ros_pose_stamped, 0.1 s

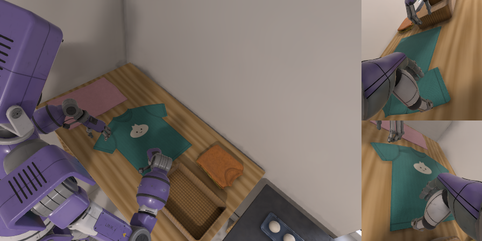R 416 -145 873, 0 -1 -100, 52 86 0, 52, tips 15 15 124, 21 80 125, 4 83 125, -12 84 122. L 321 162 851, 0 0 -100, -66 76 0, 57, tips 15 -11 124, 21 -83 126, 4 -83 125, -12 -84 121. Base. Camera 43 -526 1888, 52 37 -77, 70 -70 13
right_pose: {position: {x: 0.4162, y: -0.1451, z: 0.8731}, orientation: {x: 0.268, y: 0.963, z: -0.002, w: 0.001}}
right_gripper: {position: 0.0519}
right_thumb: {thumb_x: 0.0152, thumb_y: 0.0149, thumb_z: 0.1244}
right_index: {index_x: 0.0209, index_y: 0.0803, index_z: 0.1253}
right_middle: {middle_x: 0.0042, middle_y: 0.0834, middle_z: 0.1250}
right_ring: {ring_x: -0.0122, ring_y: 0.0838, ring_z: 0.1215}
left_pose: {position: {x: 0.3206, y: 0.1622, z: 0.8512}, orientation: {x: -0.350, y: 0.937, z: 0.001, w: 0.001}}
left_gripper: {position: 0.0569}
left_thumb: {thumb_x: 0.0151, thumb_y: -0.0109, thumb_z: 0.1245}
left_index: {index_x: 0.0208, index_y: -0.0828, index_z: 0.1257}
left_middle: {middle_x: 0.0042, middle_y: -0.0828, middle_z: 0.1254}
left_ring: {ring_x: -0.0122, ring_y: -0.0838, ring_z: 0.1215}
base: {forward: 0.0000, left: 0.0000, turn_left: 0.000}

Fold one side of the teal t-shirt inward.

right_pose: {position: {x: 0.4100, y: -0.1418, z: 0.8581}, orientation: {x: 0.222, y: 0.975, z: -0.002, w: 0.001}}
right_gripper: {position: 0.0528}
right_thumb: {thumb_x: 0.0152, thumb_y: 0.0125, thumb_z: 0.1243}
right_index: {index_x: 0.0210, index_y: 0.0800, index_z: 0.1252}
right_middle: {middle_x: 0.0042, middle_y: 0.0813, middle_z: 0.1250}
right_ring: {ring_x: -0.0122, ring_y: 0.0812, ring_z: 0.1215}
left_pose: {position: {x: 0.3179, y: 0.1553, z: 0.8423}, orientation: {x: -0.329, y: 0.944, z: 0.001, w: 0.001}}
left_gripper: {position: 0.0497}
left_thumb: {thumb_x: 0.0156, thumb_y: -0.0186, thumb_z: 0.1240}
left_index: {index_x: 0.0208, index_y: -0.0794, index_z: 0.1252}
left_middle: {middle_x: 0.0042, middle_y: -0.0814, middle_z: 0.1255}
left_ring: {ring_x: -0.0122, ring_y: -0.0796, ring_z: 0.1215}
base: {forward: -0.0001, left: 0.0001, turn_left: 0.000}
